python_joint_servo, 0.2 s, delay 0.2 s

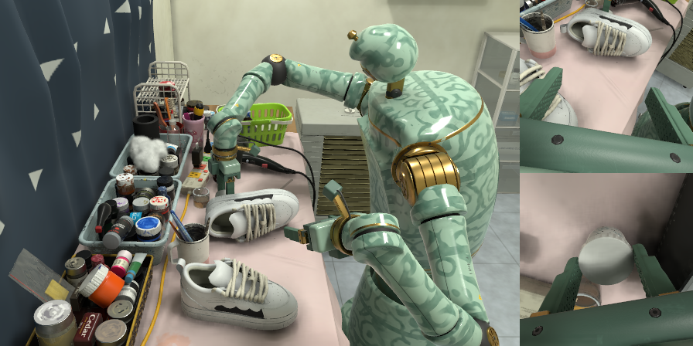R joints 122 19 -113 89 -102 85 -163, 578 -74 51, 0 1 -100, -41 91 1, 56. L joints 6 49 53 133 -95 110 -68, 385 313 219, 37 -80 -47, -91 -41 -1, 92. Torso joints 132. Camera 509 1079 770, -2 -87 -49, -100 1 2
right.servo_j([2.137, 0.326, -1.964, 1.558, -1.778, 1.487, -2.840])
right.gripper.move(0.056)
left.servo_j([0.108, 0.861, 0.926, 2.324, -1.650, 1.926, -1.182])
left.gripper.move(0.092)
torso.move(0.132)

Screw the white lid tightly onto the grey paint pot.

right.servo_j([2.090, 0.344, -1.922, 1.558, -1.833, 1.510, -2.041])
right.gripper.move(0.046)
left.servo_j([0.112, 0.865, 0.923, 2.323, -1.650, 1.923, -1.178])
